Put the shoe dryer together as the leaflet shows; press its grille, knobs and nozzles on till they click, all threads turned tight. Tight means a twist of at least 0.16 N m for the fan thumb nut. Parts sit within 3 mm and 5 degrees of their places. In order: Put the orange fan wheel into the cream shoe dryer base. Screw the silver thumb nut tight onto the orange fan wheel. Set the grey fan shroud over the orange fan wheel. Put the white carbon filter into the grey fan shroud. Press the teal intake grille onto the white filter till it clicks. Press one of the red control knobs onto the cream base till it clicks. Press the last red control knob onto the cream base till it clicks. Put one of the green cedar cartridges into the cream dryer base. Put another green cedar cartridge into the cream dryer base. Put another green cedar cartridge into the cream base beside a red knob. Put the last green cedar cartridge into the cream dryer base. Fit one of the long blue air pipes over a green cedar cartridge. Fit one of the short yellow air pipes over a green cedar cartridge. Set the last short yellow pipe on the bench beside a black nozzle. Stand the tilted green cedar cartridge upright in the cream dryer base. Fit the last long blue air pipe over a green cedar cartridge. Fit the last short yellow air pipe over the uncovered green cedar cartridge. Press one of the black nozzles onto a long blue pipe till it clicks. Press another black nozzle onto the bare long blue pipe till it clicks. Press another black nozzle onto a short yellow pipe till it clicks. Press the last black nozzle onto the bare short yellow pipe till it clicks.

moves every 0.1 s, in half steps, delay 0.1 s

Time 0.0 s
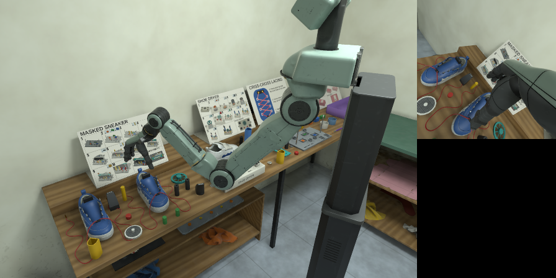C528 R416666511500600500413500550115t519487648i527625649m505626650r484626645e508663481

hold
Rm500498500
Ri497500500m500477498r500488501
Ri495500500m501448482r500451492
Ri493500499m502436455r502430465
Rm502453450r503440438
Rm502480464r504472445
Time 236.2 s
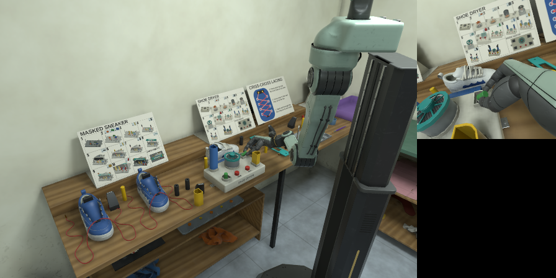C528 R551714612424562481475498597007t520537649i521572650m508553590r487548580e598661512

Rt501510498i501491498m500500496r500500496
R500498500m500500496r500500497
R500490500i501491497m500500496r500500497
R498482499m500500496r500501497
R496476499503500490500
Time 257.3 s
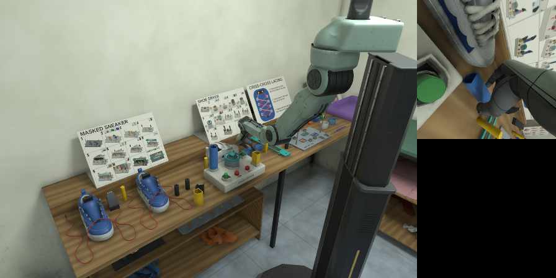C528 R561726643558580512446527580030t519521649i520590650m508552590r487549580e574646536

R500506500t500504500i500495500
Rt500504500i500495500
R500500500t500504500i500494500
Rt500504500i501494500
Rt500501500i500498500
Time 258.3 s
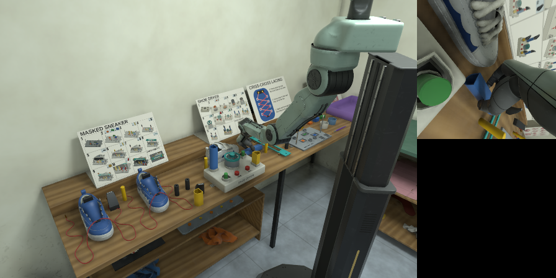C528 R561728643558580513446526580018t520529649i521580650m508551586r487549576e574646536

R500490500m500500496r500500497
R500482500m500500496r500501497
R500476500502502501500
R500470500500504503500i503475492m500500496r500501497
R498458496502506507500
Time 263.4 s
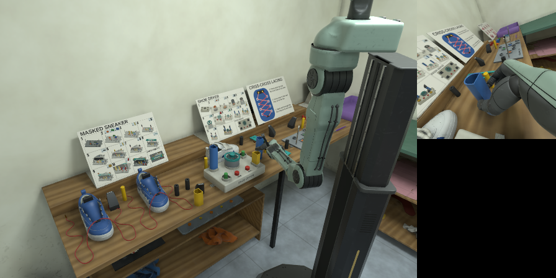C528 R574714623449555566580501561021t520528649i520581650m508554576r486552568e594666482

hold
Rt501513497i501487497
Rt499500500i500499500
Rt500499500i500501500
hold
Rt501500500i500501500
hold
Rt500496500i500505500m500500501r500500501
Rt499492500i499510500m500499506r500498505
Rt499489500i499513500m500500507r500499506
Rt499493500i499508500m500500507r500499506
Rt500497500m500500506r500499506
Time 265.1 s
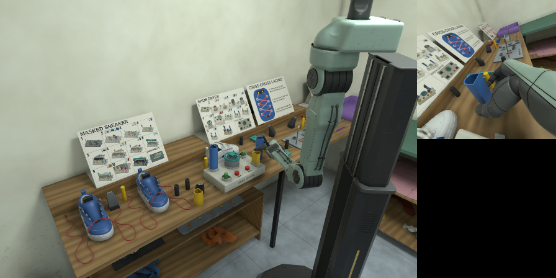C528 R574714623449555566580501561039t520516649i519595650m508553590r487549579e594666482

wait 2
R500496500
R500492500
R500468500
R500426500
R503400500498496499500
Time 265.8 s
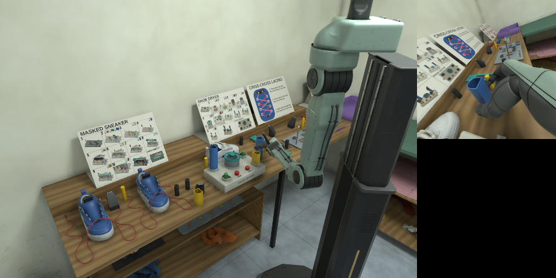C528 R574709623449555566580501560039t520516649i519595650m508553590r487549580e594666482

R502394501497490498500
R500410503494482495500
R501434506492476494500
R502450507492472491500
R502452507493468490500
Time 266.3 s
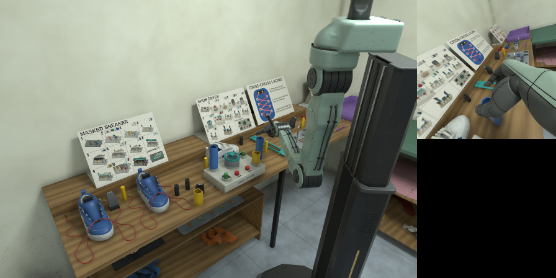C528 R574685623442560555570502572039t520516649i519595650m508553590r487549580e594666482

R502450504493466490500
R500448503493464490500
R501448506494464488500
R501450506494466488500
R501450506492466487500
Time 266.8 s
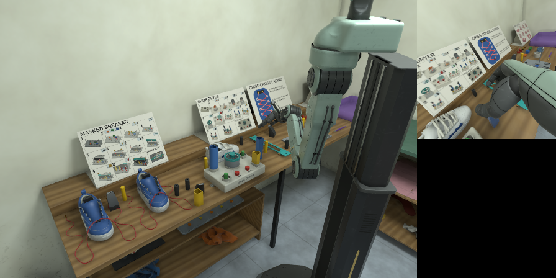C528 R574672623435570531543501590039t520516649i519595650m508553590r487549580e595665495

R500450507495466486500
R498450509495466486500
R496452509495466486500
R493462512498466486500
R491500516499466487500
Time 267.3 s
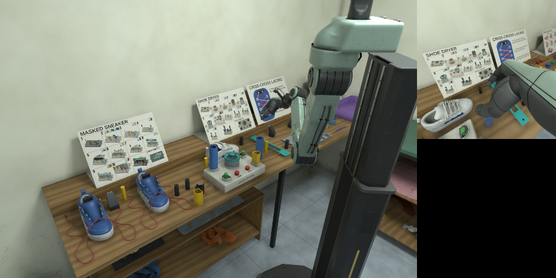C528 R573658624439579507512501599039t520516649i519595650m508553590r487549580e599660514

R491532513499466487500
R493544510501466486500
R496546505502468487500
R498546503504468488500
R496546502505468486500
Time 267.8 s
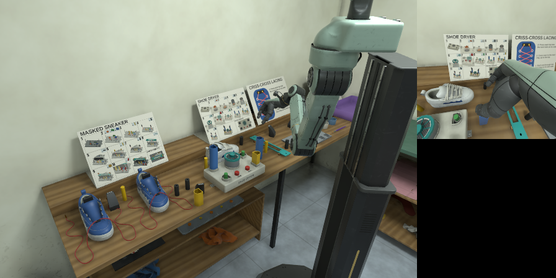C528 R572668626451586489479501598039t520516649i519595650m508553590r487549580e600655525

R496546502505468486500
R497548500504466488500
R497546500507466488500
R497544500508470489500
R497538500506476492500
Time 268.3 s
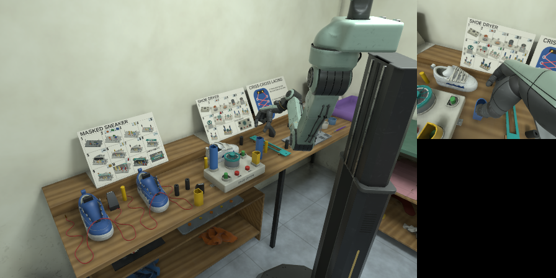C528 R572682626467592480449500586039t520516649i519595650m508553590r487549580e601652531

R498530499505482494500
R500524500
R500518500
hold
R501504498
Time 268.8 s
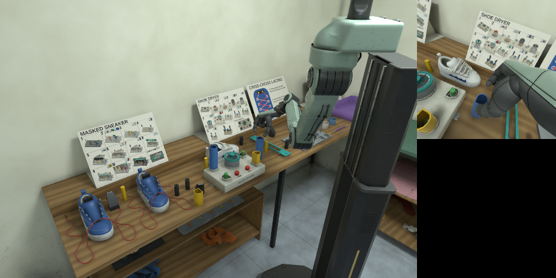C528 R572689626473594479440500580039t520516649i519595650m508553590r487549580e600650533

hold
hold
hold
R500524500t500502500i501497500
R500546500t500505500i501495500
R500548500500502500500i500495500
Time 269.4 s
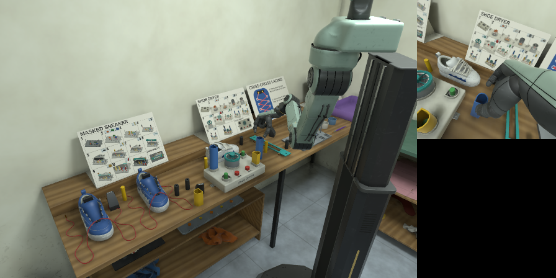C528 R572691626473594479440500580038t520516649i519595650m508553590r487549580e600651532

R500536500t500505500i500495500
R501524498t500504500i500495500
R500512500t500504500i500495500
R500504500t500504500i500495500
Rt500504500i500495500
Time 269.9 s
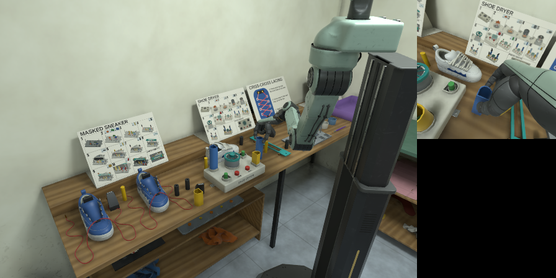C528 R572700626472594479441500580027t520523649i520587650m508553590r487549580e600651531

R500500500t500505500i501494500
Rt500505500i501494500
Rt500501500i500499500
Rt500507498i501493498m500500499r500500499
Rt501514497i502486496m500499496r500500496
Rt501520495i502481494
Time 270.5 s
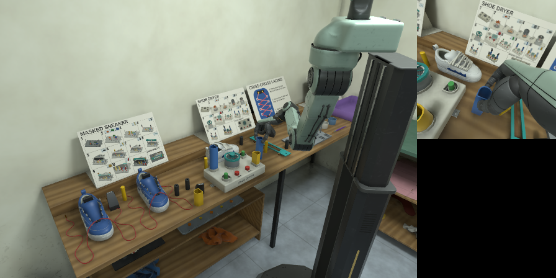C528 R572701626473594480441500580021t520528649i520581650m508553589r487549580e600651531

Ri502482495m500500496r500500496
Ri503482495m500500496r500500497
R500494500500502500500m500500496r500500497
R501470498500508500500m500500496r500500497
R500444497500516500500t502519495m500500496r500501497
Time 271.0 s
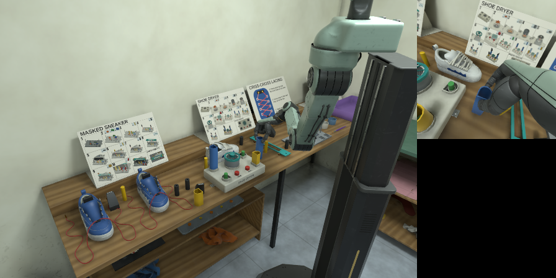C528 R572700627472594480441500581018t519529648i521580650m508552583r487549574e600652531

R500430497500526500500
R500426497500532500500m500500496r500501497
R501424498500534500500
R501426498498536499500m500501498r500501497
R500426497497536500500
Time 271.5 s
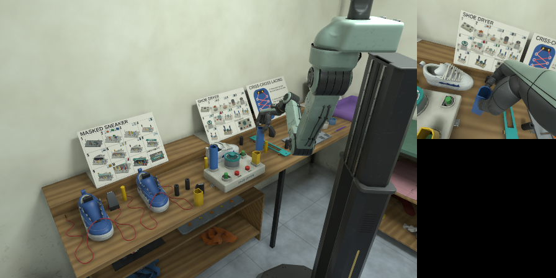C528 R572682626468594488463500593018t520529648i521580650m508553577r487550569e598655525

R500426497499536502500
R500424497500534500500
R496424495500534500500
R487428491500536500500
R473434483498534499500
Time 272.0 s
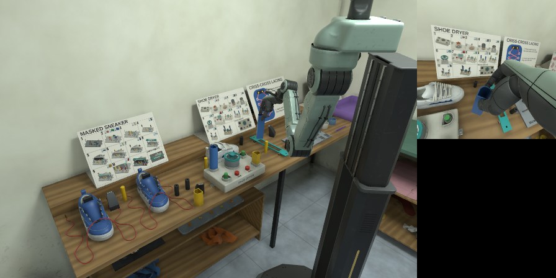C528 R572660626465594500498500600019t520529648i521580650m508553576r486551568e595656524

R457448474498534499500
R445464467498536499500
R437484461498536499500t503519496m500501499r500501500
R434500459498534499500
R437516461498534499500
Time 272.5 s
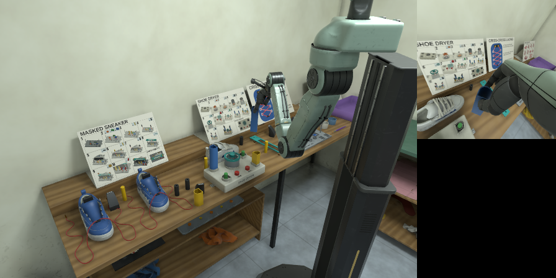C528 R560648619467594512533500594019t520529648i521580650m508554576r486551567e585656522

R443532463498534499500
R456552472498534499500
R470564480500534500500
R484572488500534500500
R494572495500534500500
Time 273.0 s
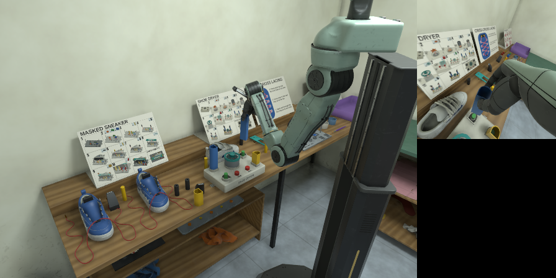C528 R546659611473594522563500578019t521529649i521580650m508554576r486552568e577659512

R497560498500528500500
R498546499498522499500
R498532499498512499500
R498520499500504500500
R501510498
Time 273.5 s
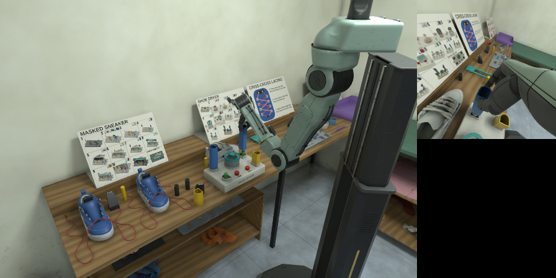C528 R545674610479594527579500561019t521529649i521580650m508554576r486552568e576660508

R503504500
hold
hold
hold
R502518501499500502500
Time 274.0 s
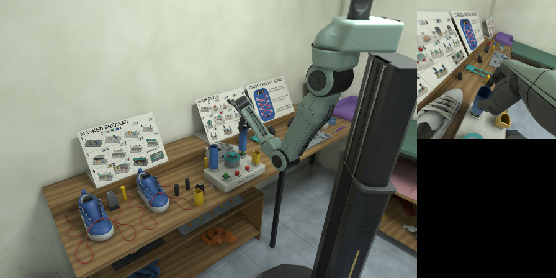C528 R546675610479594527579500561019t521529649i521580650m508554576r486552568e576661507

R503534502497498500500
R503532500
R500520500
R500516500
R500516500
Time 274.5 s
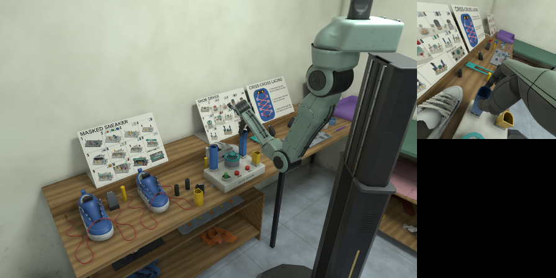C528 R546682610479594526579501561019t521529649i521580650m508554576r486552568e578661505

R500518500
R501518498
R501514498
R500512500
hold
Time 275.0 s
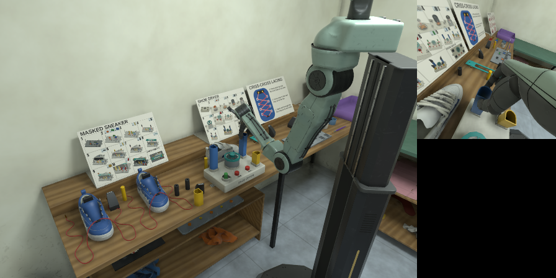C528 R546687610479594526579501561019t521529649i521580650m508554576r486552568e579662504

hold
R500502500
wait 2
Rt501510498i501491498
R500500500t499500500i500499500
Rt500499500i500501500
hold
Rt500499500i500501500
R500498500
R500494500t500495500i500505500m500500501r500500501
R500486500t499492500i499510500m500499506r500498505
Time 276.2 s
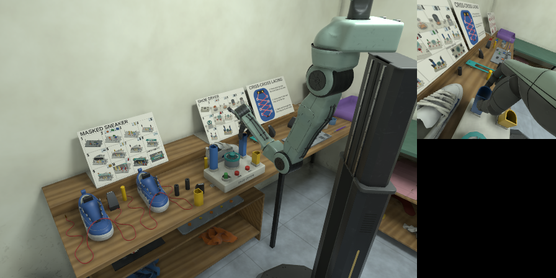C528 R546687610479594526579501561023t521526649i521583650m508554576r486552568e579662504

R500466500t499490500i499512500m500499507r500497508
R500444500500496500500t499494500m500500507r500497508
R500426500495486496500m499500507r500499506
R501418498492476494500m499499506r500500504
R505420486492472491500m500499505
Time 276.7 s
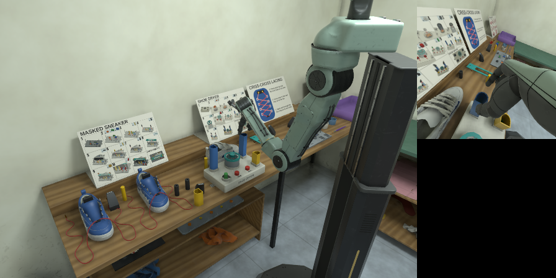C528 R546675610479595524576501565038t520517649i520595650m508553584r487548577e577661507

R511434471492472491500r500500502
R518474451493472490500
R523514438493472490500
R520532443493476492500
R514532461495482494500
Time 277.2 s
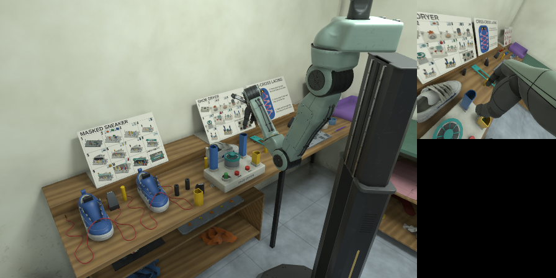C528 R550664600483598511556500583038t520517649i520595650m508552589r487548580e579662506

R507520480498490496500
hold
R500502500
hold
hold
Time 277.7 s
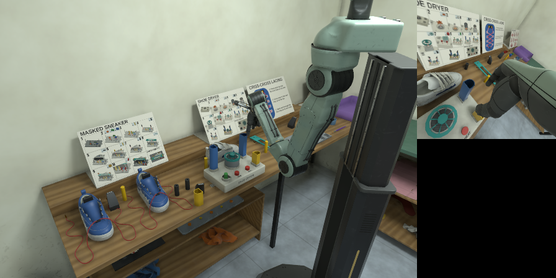C528 R552669594485599508548500588038t520517649i520595650m508552589r487548580e583664499

hold
R498500499 B500500501
B500500507
B500500516
R500498500 B500500525
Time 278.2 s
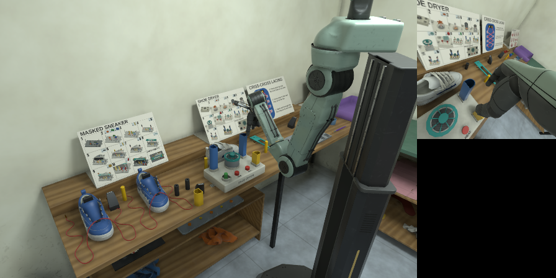C528 R551669594485599508548500588038t520517649i520595650m508552589r487548580e583664499

R498498499 B500500533
B500500540
R498500499500498500500 B500500546
B500500551
B500500556
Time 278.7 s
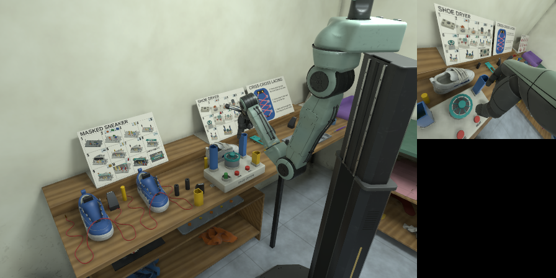C528 R535668584484599506535500594038t520517649i520595650m508552589r487548580e580664495

B500500560
B500500563
B500500565
B500500565
B500500564
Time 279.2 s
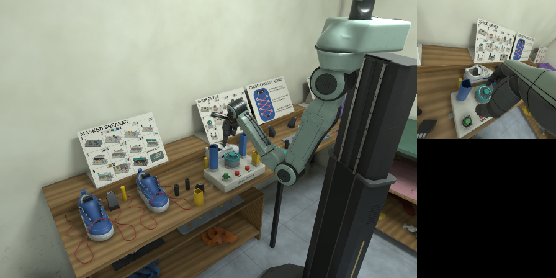C528 R512668563483599502512500599038t520517649i520595650m508552589r487548580e576664486

B500500563
B500500560
B500500556
R500500500 B500500551
B500500546
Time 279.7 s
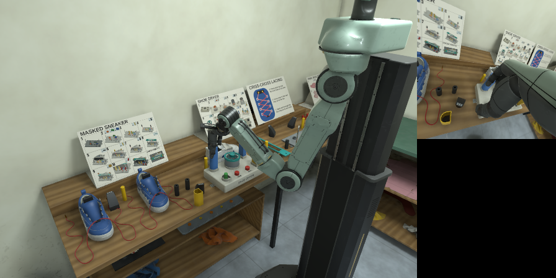C528 R495668536483599498488500599038t520517649i520595650m508552589r487548580e575664477

B500500539
B500500532
B500500524
R502500501 B500500516
R500500503 B500500507
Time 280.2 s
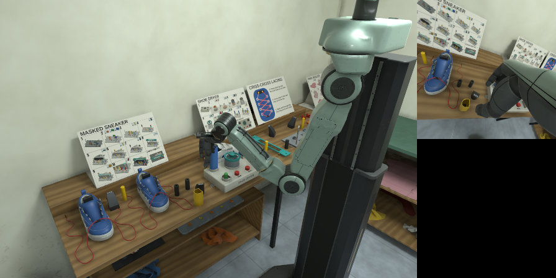C528 R487668519484599495474500597038t520517649i520595650m508552589r487548580e575664471

R500500503
hold
hold
R490528507501490496500
R480558517503480492500
